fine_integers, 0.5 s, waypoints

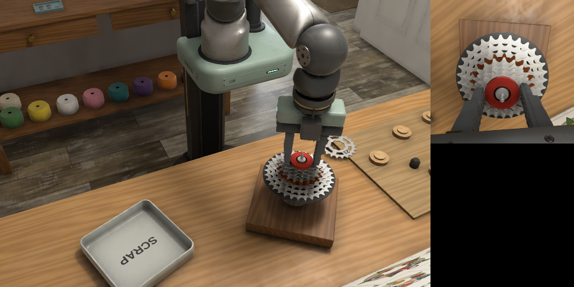R 645 -123 152, 0 0 -100, 50 87 0, 43. Base. Camera 1123 -512 711, -68 30 -66, 41 91 0
64535,-12288,15182,8134,30331,-48,4298,0,0,0

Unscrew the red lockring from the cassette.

64581,-12201,15197,10948,29423,-54,5024,-1,0,0
